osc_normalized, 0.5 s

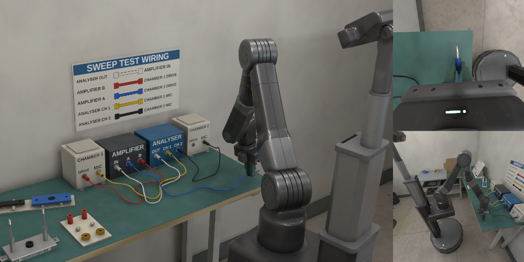R 416 -315 50, -3 -25 -97, -100 9 0, 14. Base. Camera -657 1202 989, 62 -68 -39, -73 -68 4

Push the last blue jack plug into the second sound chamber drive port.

[0.290, -0.012, 0.286, -0.008, -0.009, 0.560, 1.00, 0.000, 0.000, 0.000]
